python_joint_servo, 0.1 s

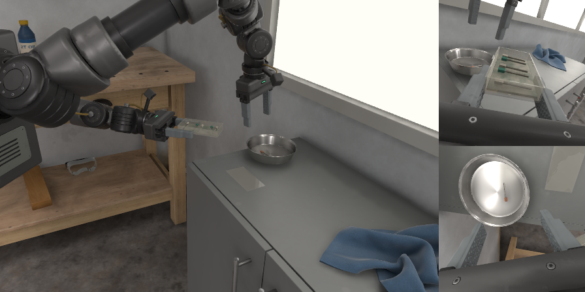R joints -37 134 14 93 -52 23 62, 523 -556 141, 14 -9 -99, -88 45 -16, 76. L joints 62 -17 -91 65 2 7 -118, 449 -391 105, 2 -100 0, -100 -2 0, 57. Torso joints 625. Camera -390 -706 503, 86 24 -45, 29 -96 3
right.servo_j([-0.642, 2.334, 0.237, 1.620, -0.907, 0.408, 1.080])
right.gripper.move(0.076)
left.servo_j([1.081, -0.300, -1.596, 1.126, 0.034, 0.130, -2.051])
left.gripper.move(0.057)
torso.move(0.625)

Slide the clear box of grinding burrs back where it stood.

right.servo_j([-0.566, 2.368, 0.240, 1.740, -0.939, 0.468, 1.000])
left.servo_j([1.081, -0.300, -1.595, 1.125, 0.033, 0.130, -2.051])
left.gripper.move(0.048)
